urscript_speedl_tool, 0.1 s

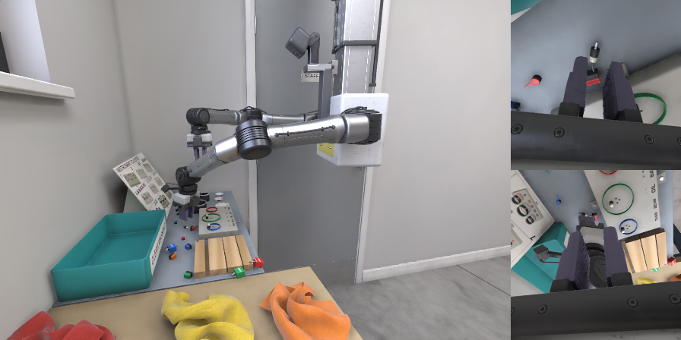R -236 167 979, 0 100 0, 100 0 1, 19. L -284 383 872, -15 99 7, 45 0 89, 20. Base. Camera 1292, 0 22 98, 100 1 0

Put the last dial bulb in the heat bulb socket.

speedl(in_tool([0.000, 0.000, 0.000, 0.00, 0.00, 0.00]), a=5) # right
rq_move(204) # right
speedl(in_tool([0.059, -0.004, 0.051, -0.01, 0.00, 0.08]), a=5) # left
rq_move(202) # left
set_base([0.000, 0.000, 0.00])
